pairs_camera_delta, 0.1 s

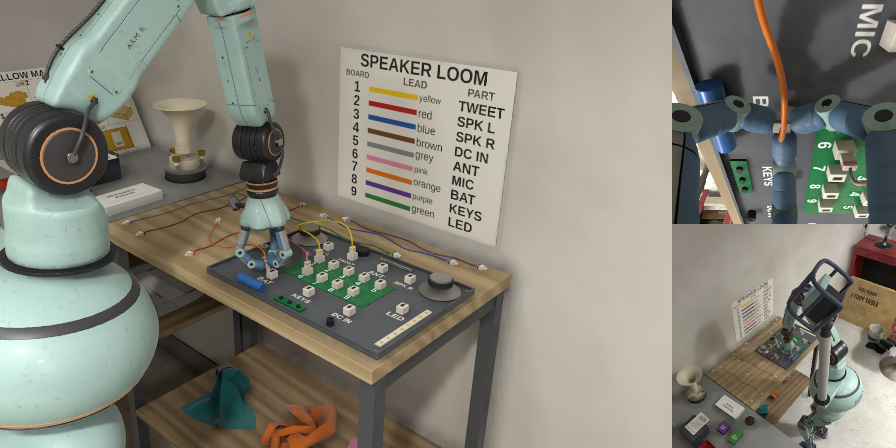R -131 84 1265, 4 94 34, 95 -15 28, 7, tips 0 -15 133, 12 6 132, -5 3 128. Base. Camera 603, 2 -92 -39

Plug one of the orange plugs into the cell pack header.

position x=+2 y=-4 z=-3 rotation rx=+3.1 ry=-1.0 rz=+2.7 grip=-7 thumb thumb_x=+1 thumb_y=+8 thumb_z=-5 index index_x=-12 index_y=-7 index_z=-10 middle middle_x=+0 middle_y=-1 middle_z=+0 | base forward=+0 left=+0 turn_left=+0.0
